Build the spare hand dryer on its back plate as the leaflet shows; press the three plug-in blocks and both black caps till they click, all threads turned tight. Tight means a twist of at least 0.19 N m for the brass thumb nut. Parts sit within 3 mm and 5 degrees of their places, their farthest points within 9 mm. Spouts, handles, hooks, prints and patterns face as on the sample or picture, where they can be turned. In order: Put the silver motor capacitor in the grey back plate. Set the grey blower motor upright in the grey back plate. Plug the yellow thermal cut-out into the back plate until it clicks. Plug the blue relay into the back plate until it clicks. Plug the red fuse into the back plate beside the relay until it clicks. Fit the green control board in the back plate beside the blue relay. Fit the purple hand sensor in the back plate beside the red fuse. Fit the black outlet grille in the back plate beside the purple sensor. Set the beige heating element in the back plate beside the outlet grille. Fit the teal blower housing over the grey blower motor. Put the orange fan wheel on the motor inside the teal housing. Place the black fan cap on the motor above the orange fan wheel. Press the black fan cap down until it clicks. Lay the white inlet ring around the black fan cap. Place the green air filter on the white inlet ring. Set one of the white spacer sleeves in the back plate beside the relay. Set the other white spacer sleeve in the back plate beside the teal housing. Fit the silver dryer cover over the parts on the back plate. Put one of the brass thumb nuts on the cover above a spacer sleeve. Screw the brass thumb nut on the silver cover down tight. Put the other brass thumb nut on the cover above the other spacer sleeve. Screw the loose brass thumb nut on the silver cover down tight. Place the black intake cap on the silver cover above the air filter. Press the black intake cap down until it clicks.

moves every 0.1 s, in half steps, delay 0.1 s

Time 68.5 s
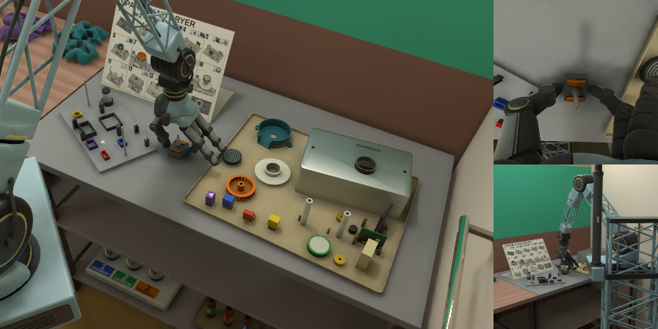C546 R470733494503600498593497463048t500463676i530622660m500535678r470624657e435565445

Rt500506500i500503497m500495500
Rt500506500m500495500
Rt500502500m500495500
Rt500505498i500503497m500492498r500499501
Rt500510496i500499501m500484495r500493506
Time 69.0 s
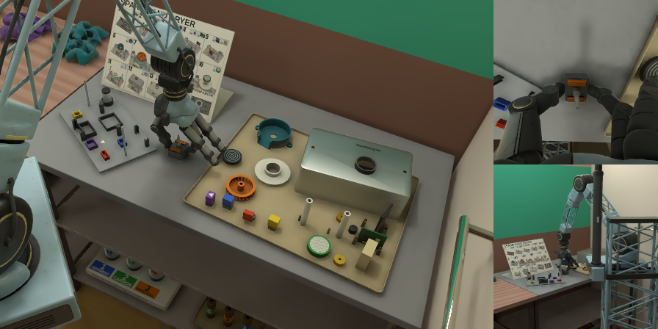C546 R470733494503600498593497463039t500468677i530621661m500530679r470624657e435565445

Rt500515495i500495504m500478492
Ri500493506r500492506
Rt500515496i500492506m500478493r500492506
Ri500493505r500492506
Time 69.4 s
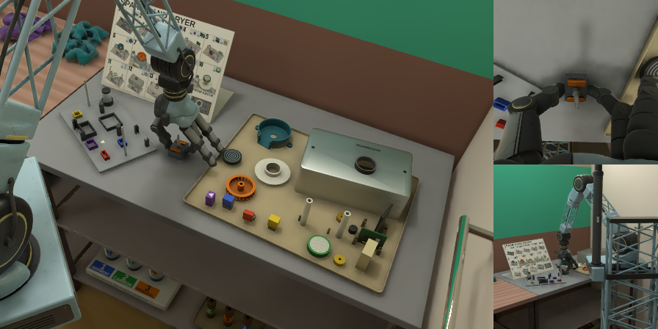C546 R470733494503600498593497463036t500470676i530616665m500529678r470616664e435565445

Ri500495503r500492505
Rr500492505
Ri500501499r500492505
R501490498r500492505
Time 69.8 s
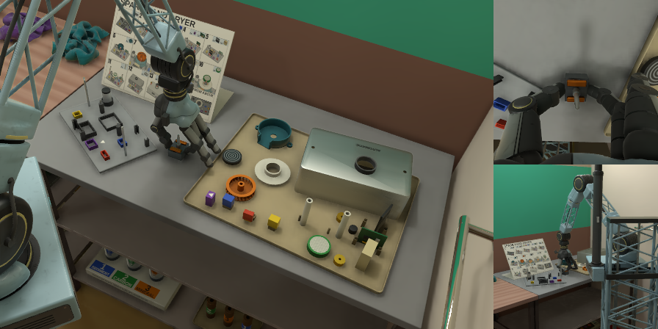C546 R470733494503600498593497463036t500470676i530604673m500529678r470607670e435565445

R501472498r500492505
R500454500
R497444501
R487434506500494500500
